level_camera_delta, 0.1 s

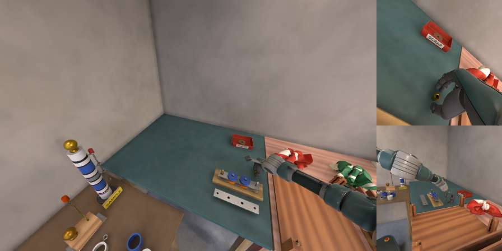R 402 653 454, -1 100 -1, 40 1 92, 31, tips 15 24 124, 24 70 126, 6 70 125, -10 40 66, -21 39 59. Base. Camera 1452, 0 57 82, 100 0 0

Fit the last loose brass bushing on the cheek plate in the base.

R500503499500500500499t500500500i500500500m500500500r500500500l500500500 B500500500
